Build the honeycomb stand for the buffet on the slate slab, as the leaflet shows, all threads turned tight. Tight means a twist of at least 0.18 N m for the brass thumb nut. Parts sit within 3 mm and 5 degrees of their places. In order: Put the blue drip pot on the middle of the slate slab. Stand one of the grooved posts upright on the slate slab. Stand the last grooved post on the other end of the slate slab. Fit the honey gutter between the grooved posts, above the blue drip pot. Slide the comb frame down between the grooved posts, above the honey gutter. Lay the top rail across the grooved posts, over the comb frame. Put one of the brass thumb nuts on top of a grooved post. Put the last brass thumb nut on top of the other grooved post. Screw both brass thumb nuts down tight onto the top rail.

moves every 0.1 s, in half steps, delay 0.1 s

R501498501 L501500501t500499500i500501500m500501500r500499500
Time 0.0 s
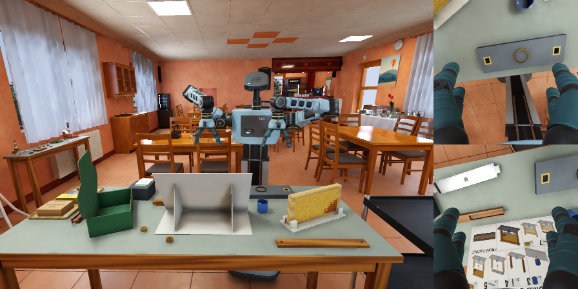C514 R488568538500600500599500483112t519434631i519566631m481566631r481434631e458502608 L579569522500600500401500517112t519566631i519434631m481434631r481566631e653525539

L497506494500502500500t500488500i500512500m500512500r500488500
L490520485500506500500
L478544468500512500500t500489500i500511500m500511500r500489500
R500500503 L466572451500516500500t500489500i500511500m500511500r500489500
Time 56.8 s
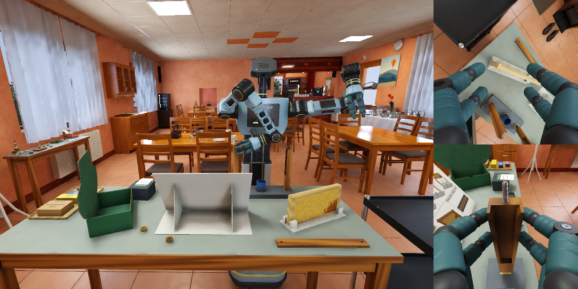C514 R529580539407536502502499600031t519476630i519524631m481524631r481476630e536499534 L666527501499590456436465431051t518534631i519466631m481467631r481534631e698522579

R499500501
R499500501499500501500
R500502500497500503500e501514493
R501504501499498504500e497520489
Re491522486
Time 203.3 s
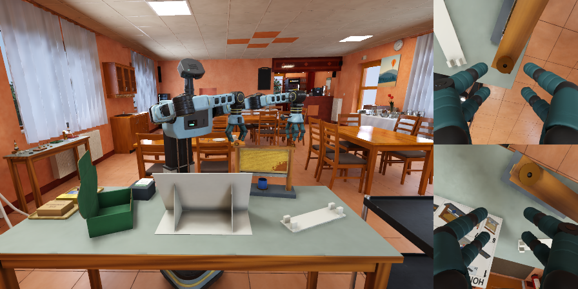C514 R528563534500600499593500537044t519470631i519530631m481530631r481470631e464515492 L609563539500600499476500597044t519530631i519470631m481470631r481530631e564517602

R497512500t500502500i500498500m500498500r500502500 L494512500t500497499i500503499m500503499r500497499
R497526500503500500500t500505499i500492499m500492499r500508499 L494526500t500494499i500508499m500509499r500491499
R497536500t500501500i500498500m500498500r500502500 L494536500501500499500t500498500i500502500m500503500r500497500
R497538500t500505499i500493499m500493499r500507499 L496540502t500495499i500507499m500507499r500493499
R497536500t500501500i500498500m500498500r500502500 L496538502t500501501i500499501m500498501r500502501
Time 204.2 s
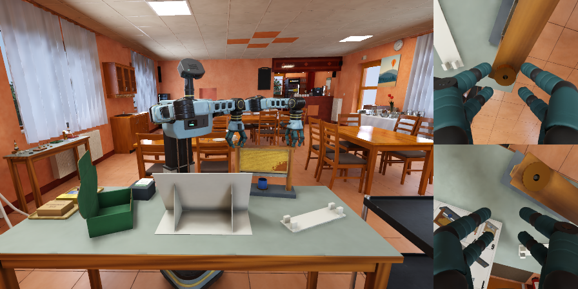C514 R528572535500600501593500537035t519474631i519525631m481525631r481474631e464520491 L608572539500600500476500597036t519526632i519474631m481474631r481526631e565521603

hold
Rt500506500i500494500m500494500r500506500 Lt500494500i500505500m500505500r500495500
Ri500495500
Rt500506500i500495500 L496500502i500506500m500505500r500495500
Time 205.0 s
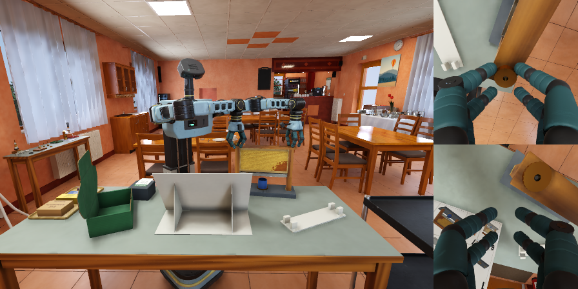C514 R528573535500600501593500537021t519482631i519519631m481518631r481482631e464520491 L609573539500600500476500597020t519518631i519481631m481481631r481519631e565521603

Rt500505499i500494498m500493498r500507498 Lt500494498i500510497m500509497r500492497
Rt500499501i500502501m500502501r500498501 Lt500496499i500506498m500505499r500495499
Rt500502500i500497500m500497500r500503500
Rt500498501i500502502m500503502r500497502
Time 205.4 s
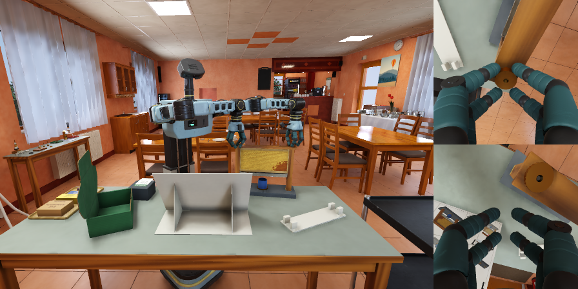C514 R528573534500600501593500537014t519485631i519515630m481515630r481485630e464520491 L608573539500600500476500597013t519515630i519485630m481488629r481513629e565521603

Ri500501501m500502501r500498501
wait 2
R497484500t500489500i500511500m500511500r500489500 Lt500499500i500501500
R497470503 Lt499500500i500501500
R500460508t500492500 L496496502t500502500i500498500m500498500r500502500
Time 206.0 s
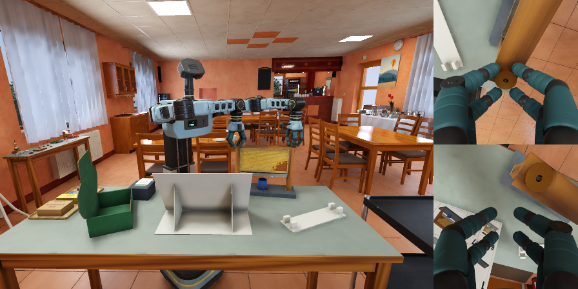C514 R528572534500600501593500537025t519479631i519520631m481520631r481480631e464520491 L608573539501600500476500597014t519515630i519485630m481487629r481513629e565521603

R503460517i500504500 Lt500505500i500496500m500495500r500505500
R508472535 Lt500510500i500490500m500489501r500510501
R513484551 L497496503t500510500i500488500m500489501r500510501
R517494560497500500500 Li500491500r500509501
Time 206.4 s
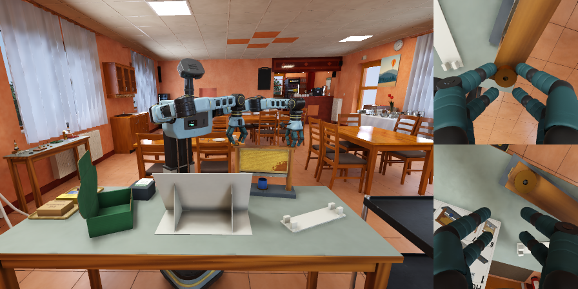C514 R529566538500600501593500537036t519474631i519526631m481527631r481473631e465517493 L608572539501600500476500597027t519522630i519479631m481481630r481519630e565521603

R516498559 Lt500503501i500496501m500495501
R511500544 Lm500497501
hold
Li500501500
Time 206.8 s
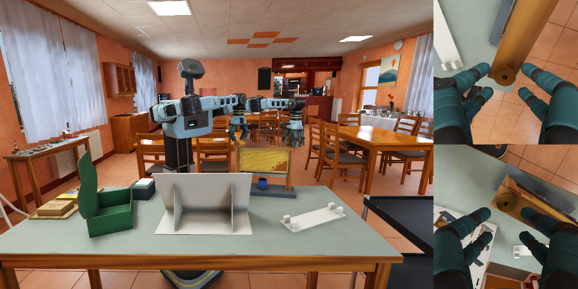C514 R532566547500600499593501537036t519474631i519526631m481527631r481473631e472516500 L609572540500600500476500597038t519527631i519473631m481474631r481526630e565521603

hold
hold
hold
R497512500 L500498503
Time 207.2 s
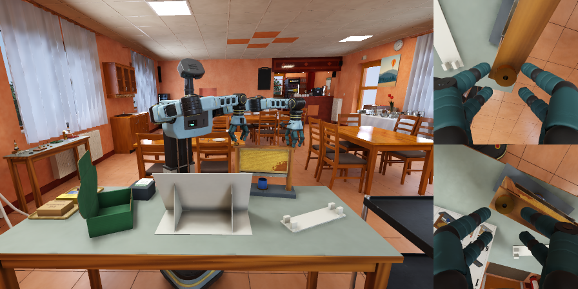C514 R532566547500600500593500537036t519474631i519526631m481527631r481473631e472516500 L609572539501600500476500597037t519527631i519473631m481474631r481526630e565521603

R494524500 L507498504
R493534499503500500500 L510500504
R493534499 L510500504
R494524500
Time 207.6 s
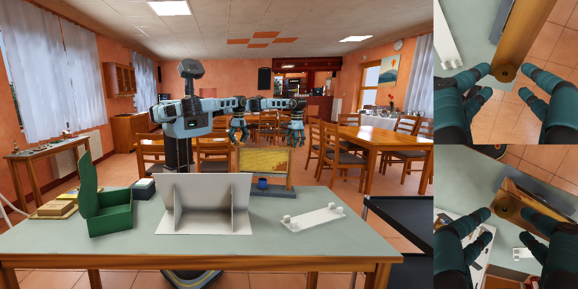C514 R532571547500600500593500537036t519474631i519526631m481527631r481473631e471519499 L611572540500600500476500597037t519527631i519473631m481474631r481526630e564521602

R494512500500500500500 L501498501
hold
hold
hold
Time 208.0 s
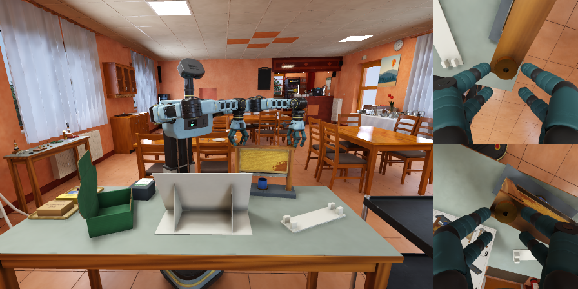C514 R531572547500600500593500537036t519474631i519526631m481527631r481473631e471519499 L611572540500600500476500597037t519527631i519473631m481474631r481526630e564521601

Rt500505500i500495500m500495500r500505500 Lt500494500i500505500m500505500r500495501
Lr500491501
R497500500t500505500i500495500m500495500r500505500 Lt500494500i500505500m500505500r500496501
Rt500505500i500495500m500495500r500505500 Lt500494500i500505500m500505500r500495500
Rt500505500i500495500m500495500r500505500 Lt500499500i500505500m500505500r500497500
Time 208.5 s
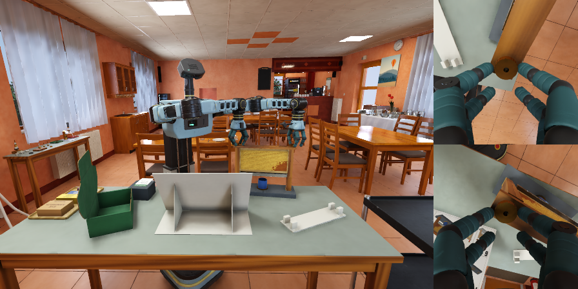C514 R531572547500600500593500537027t519479631i519522631m481523631r481478631e471519499 L611572540500600500476500597028t519521631i519478631m481478631r481520631e564521601

Rt500501500i500499500m500499500r500501500 Lt500497499i500503499m500503499r500496499
Rt500504498i500494498m500495498r500505498 Lt500494498i500508497m500506498r500492497
Rt500507497i500489496m500491497r500509497 Lt500491496i500512495m500510496r500488495
Rt500509497i500486495m500489496r500512496 Lt500491496i500513495m500510496
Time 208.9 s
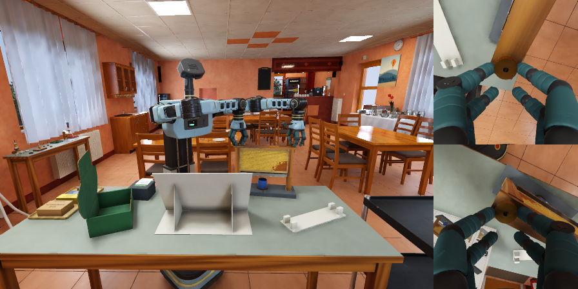C514 R531572547500600500593500537025t519480631i519521631m481519631r481481631e471519499 L611572540500600500476500597024t519520631i519480631m481483630r481516631e564521601

Rr500509497 Lt500490497i500514496m500508497r500492497
Rt500510497i500486495m500494498r500506498
Rm500497499
Rt500509497
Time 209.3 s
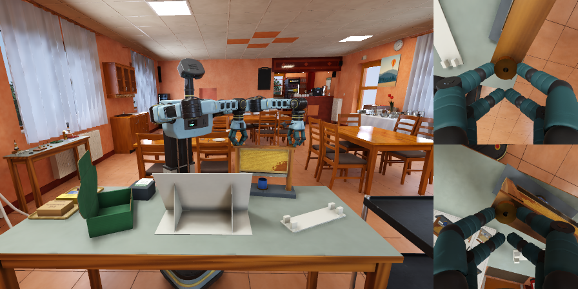C514 R531572547500600500593500537022t519481631i519520631m481508627r481493627e471519499 L611572540501600500476500597023t519519631i519480631m481492627r481506627e564521601

hold
hold
R493500499500532500500 L496500496499530501500
R486500498500564500500 L496500493499562501500
R483500498500588500500e493490493 L495500487500586500500
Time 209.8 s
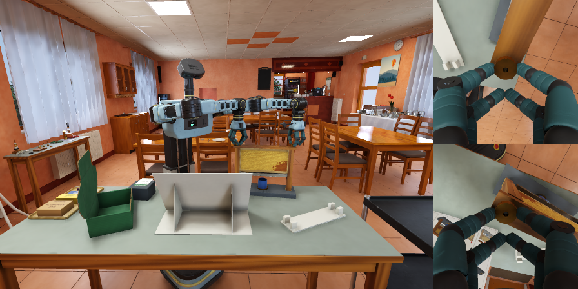C514 R531573547500600500596500529022t519481631i519520631m481508627r481493627e471519499 L611573539500600500484500599022t519519631i519480631m481492627r481506627e564521601

R480500498500596500500e488484492 L494500486500596500500
R480500501500598500500e490486493 L491500486500600500500
R480500503500600500500 L488500486500600500500t500491497i500513495m500501500r500499500
R482500508500600500500 L487500488500600500500
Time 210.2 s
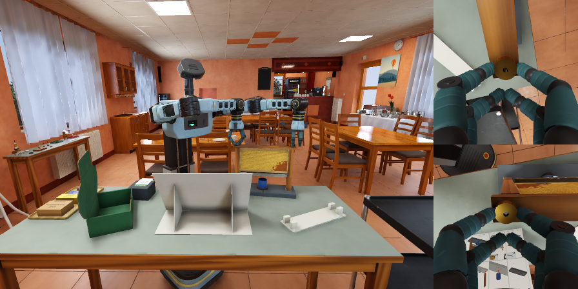C514 R528573547500600500597500476022t519481631i519520631m481508627r481493627e470517498 L611573537500600499536501593022t519519631i519480631m481492627r481506627e562522597

R483500509500600500500 L486500489500600500500
R485500510500600500500 L483500489500600500500
R486500512500600500500 L481500491499600499500
R488500513500600500500 L481500493499600499500
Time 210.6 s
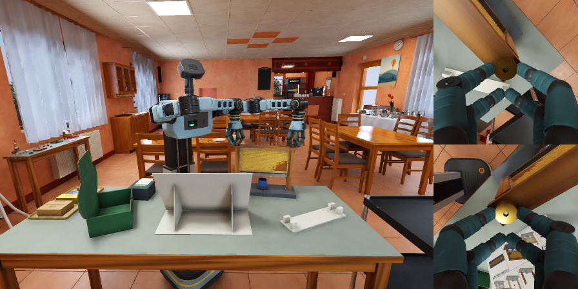C514 R526573548500600500569500428022t519481631i519520631m481508627r481493627e469515497 L610573535499600500581501559022t519519631i519480631m481492627r481506627e561522595

R489500514500600500500 L482500496500598500500
R491500516500600500500 L480500498500598500500
R493500516500600500500 L479500499500600500500
R496500516500600500500e505482513 L479498502500600500500
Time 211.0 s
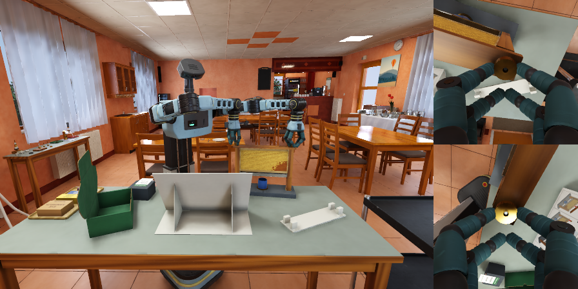C514 R525573551500600500519500402022t519481631i519520631m481508627r481493627e469513498 L607573534499600500600501507022t519519631i519480631m481492627r481506627e562522596

R499500516500600500500 L479498505500600500500
R502500516500600500500 L480498509500600500500e508492518
R503500514500594500500 L482500510500594500500
R502500510500568500500 L486500509500568500500
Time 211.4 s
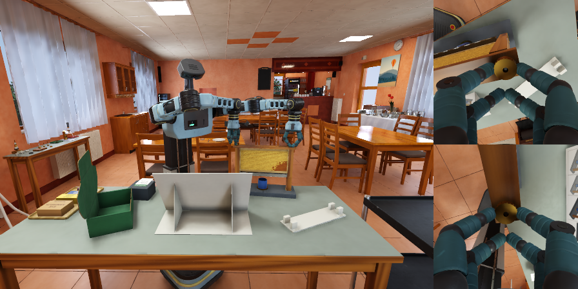C514 R525573553500600500464500407022t519481631i519520631m481508627r481493627e470510501 L605573535500600500588500452022t519519631i519480631m481492627r481506627e563522599

hold
hold
hold
hold
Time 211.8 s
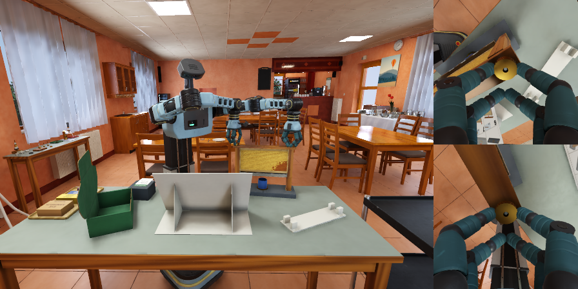C514 R526573554500600500444500417022t519481631i519520631m481508627r481493627e471509502 L604573535500600500574500433022t519519631i519480631m481492627r481506627e564521601

hold
R499500501500516500500t500515495i500477491m500491496r500509496 L494498503500516500500t500485495i500523491m500510495r500490495
R499500504500532500500t500523490i500466482m500480488r500520488 L493498504500530500500t500477490i500534482m500521487r500479487
R500500506500544500500t500525488i500463479m500478486r500521486 L492498506500542500500t500475488i500537479m500523485r500477485
R502500507500548500500t500526488i500462478m500478486r500522486 L492498506500546500500t499481492i500529486m500515492r500485491
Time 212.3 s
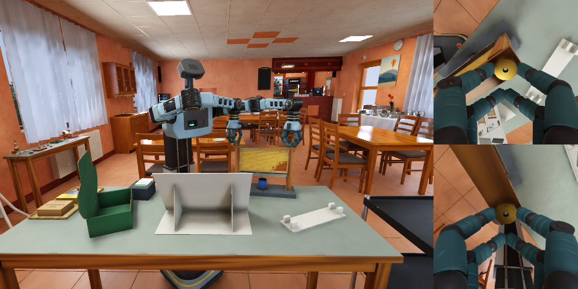C514 R526573554500600500438500422021t519482631i519519631m481506626r481495627e471509502 L603573535500600500570501428021t519518631i519481631m481493627r481504627e564521602

R503500506500548500500r500521486 L492498506500548500500t499488496i501520492m500506497r500494497
R502500504500548500500t500525488 L492498509500550500500t499490496i501518493m500504498r500496498
R502500504500548500500 L492498509500550500500t500489497i501518493
R503500503499548499500 L492498509500550500500
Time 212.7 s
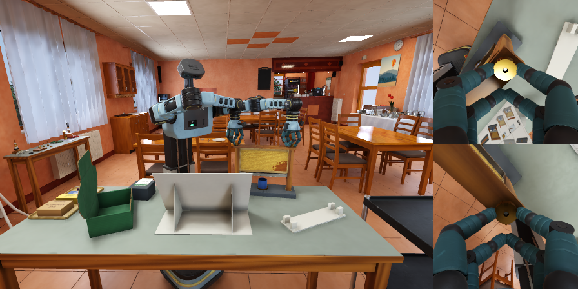C514 R527573555499600500417499444020t519482630i519519631m481505626r481495626e472508504 L603573537500600501545501411021t518518631i519481631m481493627r481505627e565521604

R504500504499548499500 L493498507500548500500
R503500503501548499500 L493498507500548500500
R503500503501548499500 L495500509500548500500
R504500501501550499500 L495500509500548500500
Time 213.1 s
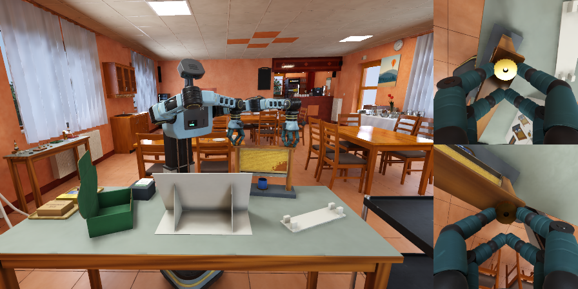C514 R528573556500600499406499465020t518482630i519519631m481505626r481495626e472507505 L602573538500600501522501402022t519519631i519481631m481493627r481505627e566521605

R504500501500550500500 L495498509500548500500
R504500501500546500500 L497498509500546500500
R503500500500532500500 L496498507500532500500
R500500500500518500500 L496498504500518500500
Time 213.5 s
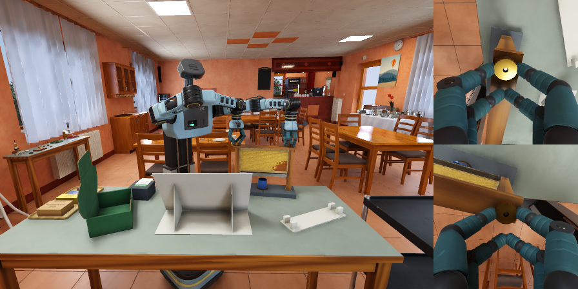C514 R529573556500600500400500492020t518482630i519519631m481505626r481495626e473506506 L602573539500600500495500400022t519519631i519481631m481493627r481505627e566521607

R497500500
hold
hold
hold
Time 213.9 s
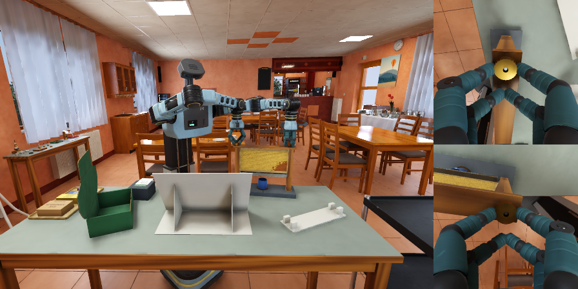C514 R530573556499600500400499500020t518482630i519519631m481505626r481495626e473506507 L602573539500600500487500401022t519519631i519481631m481493627r481505627e567522607

R497500500500516500500 L497500503500514500500
R500500500500530500500 L496500504500530500500
R503500500500542500500 L497500506500542500500
R504500498500546500500 L499500507500546500500
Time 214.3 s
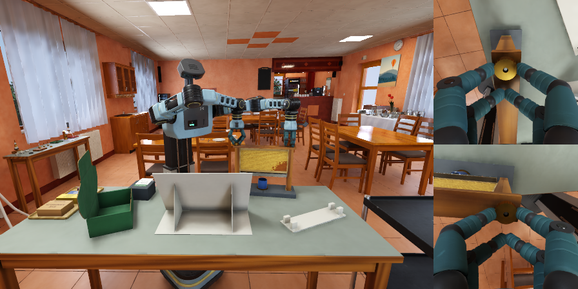C514 R530573556499600500401499513020t518482630i519519631m481505626r481495626e473505508 L602573540500600500474500403022t519519631i519481631m481493627r481505627e567522608

R504500498501548499500 L499498507501548501500
R503500497501548499500 L499498507501548501500
R503500497500548500500 L499500507500548500500
R503500497500548500500 L500500508500548500500
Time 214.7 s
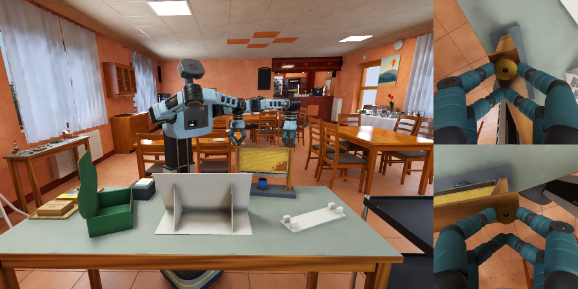C514 R531573556499600500408499539020t518482630i519519631m481505626r481495626e473504508 L603573541500600500449500414022t519518631i519481631m481493627r481505627e567522609

R503500497499548499500 L500500508500548500500
R503500497499548499500 L500500508500548500500t500486495i500522491m500509496r500492496
R501500496500548500500 L500500506500546500500t500483493i500526489m500512494r500489494
R503500494500548500500 L500500506500546500500t500481492i500529486m500515492r500485492
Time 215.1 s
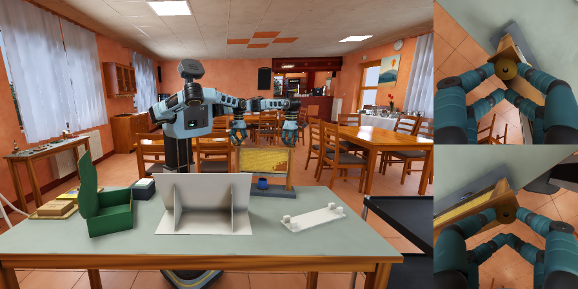C514 R532573555499600500420500559021t518482630i519519631m481505626r481495626e473503509 L603573542500600500430500428021t519518631i519481631m481493627r481505627e567522610

R501500493500548500500e499488507 L502498504501548499500t500479490i500532483m500518489r500482489
R500500494501546499500 L502498504501546499500t500481492i500531485m500516491r500484491
R498500496501534499500 L502498504500532500500t500487495i500522491m500508496r500493496
Lt499490497i501518493m500504498r500496498
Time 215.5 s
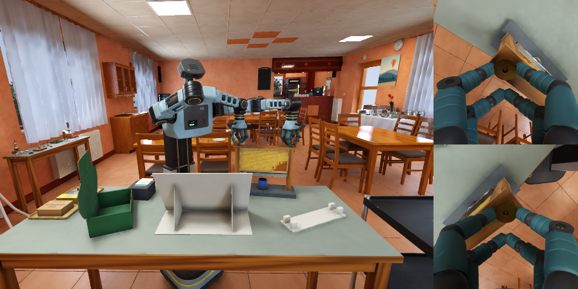C514 R534573555499600500438499578020t518482630i519519631m481505626r481495626e473502510 L604573543500600500414501449021t519518630i519481631m481493627r481504627e567522610

L496498502500506500500
hold
hold
Rt501525489i499463478 Lt500491497i500514495m500504498r500497498
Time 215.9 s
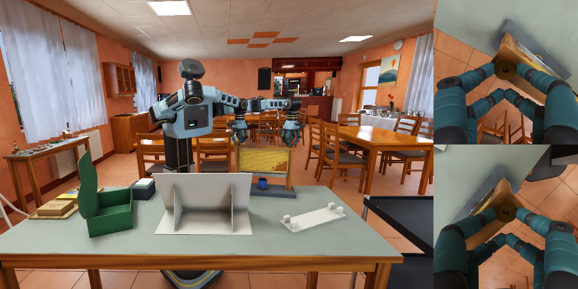C514 R534573554500600500442499581020t518482630i519518631m481505626r481495626e473501510 L604573543500600500412500453022t518519631i519481631m481492627r481505627e567522610

Ri499463478 Lt500497499i500505498m500501499r500499499
Ri499463478 Lt500501500i500499500m500499500r500501500
Ri498463478 Lt500503500i500497500m500497500r500503500
Ri498463478 Lt500505500i500495500m500495500r500505500
Ri498463478 Lt500508500i500492500m500488502r500515502
Ri498463478 Lt500508500i500495500m500487503r500516503
Ri498463478 Lt500507500i500499500m500488503r500514503
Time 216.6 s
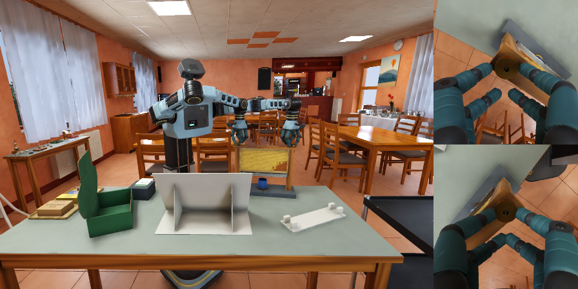C514 R534573554500600500442500581020t518482630i519518631m481505626r481495626e473501510 L604573543500600500412500453037t518527631i519473631m481482629r481517628e567522610

Ri498463478 Li500501500r500508502
Ri498463478 Lm500495501r500505501
Ri498463478 Lr500503501
Ri498463478 L494496500
Ri498463477 L494496500500494500500t500499500
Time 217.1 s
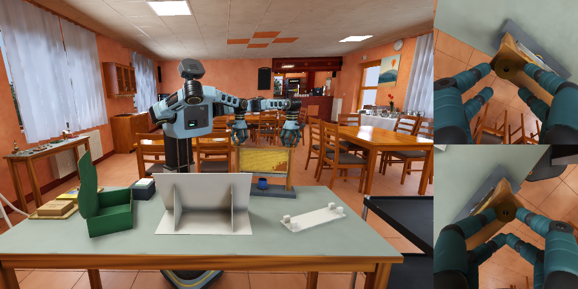C514 R534573554500600500442500581020t518482630i519518631m481505626r481495626e473501510 L604573543500600500412500453040t518530631i519474631m481475631r481525631e567522610

Ri498463477 L489494497500464500500t500498500
Ri498463478 L486494495500428500500t500496500
Ri498463478 L481494491500400500500
Ri497463478 L483496486501388499500
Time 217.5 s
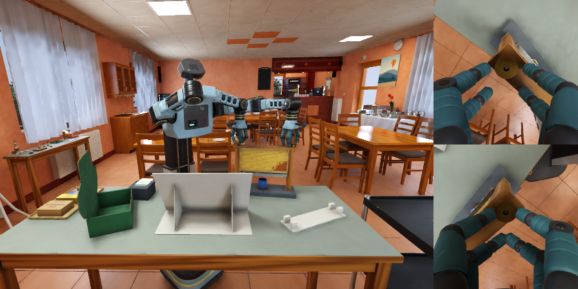C514 R534573554500600500442500581020t518482630i519518631m481505626r481495626e473501510 L603572542500600500425500433038t518528631i519474631m481474631r481526631e567522610

Ri497463478 L485496483501384499500
Ri497463478 L488498483501384499500
Ri497463478 L492498482499384499500
Ri497463478 L494498480499384499500
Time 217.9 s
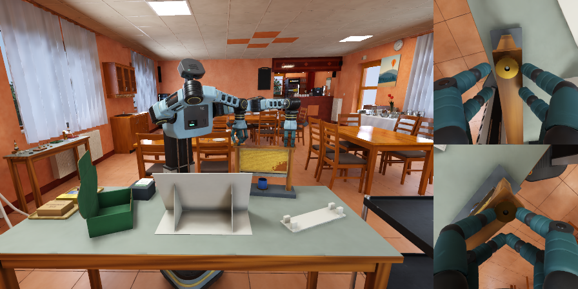C514 R534573554500600500442500581020t518482630i519518631m481505626r481495626e473501510 L602572540500600501481501402036t518526631i519474631m481474631r481526631e567522608

Ri497463478 L498498482499382499500
Ri497463478 L500498483500382500500
Ri497463478 L502498483500382500500
Rt501519492i498470485m500483490r500516490 L505498486501382499500
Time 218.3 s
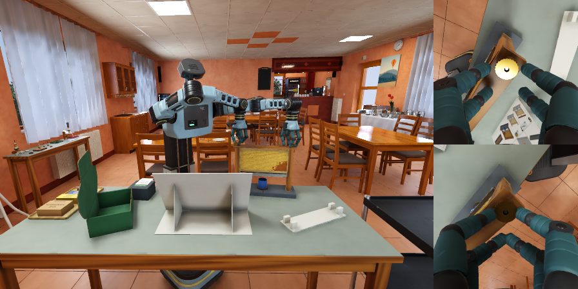C514 R534573554500600500442500581020t518482630i519518631m481505626r481495626e473501510 L602572536499600500546500411036t518526631i519474631m481474631r481526631e565522604

Rt500507498i499489496m500494497r500506497 L510498487501384499500
Rt500499500i500501500m500501500r500499500 L511498491501384499500
Rt500497500i500503500m500503500r500497500 L513498493500384500500
Rt500496500i500505500m500505500r500495500 L513498495499382499500
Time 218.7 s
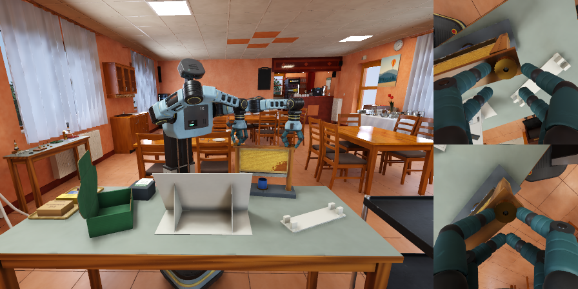C514 R534573554500600500442500582024t518480631i519520631m481507627r481493627e473501510 L605572534499600500591501458036t518526631i519474631m481474631r481526631e563522599

R494500500500500500500t501494500i500506500m500512502r500488502 L514498500500382497500
R497498500m500513503r500487503 L513498504501388499500
Rt501499500i500501500m500512503r500488503 L509498505500420500500
Rm500508502r500492502 L503498503500456500500
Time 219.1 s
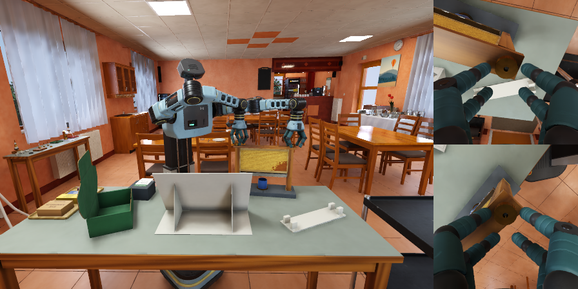C514 R533573554499600500442499582035t518474631i519526631m481519629r481481629e473501510 L608572534499600500596501527036t518526631i519474631m481474631r481526631e562522595

Rm500505502r500495502
hold
Rr500498501
hold
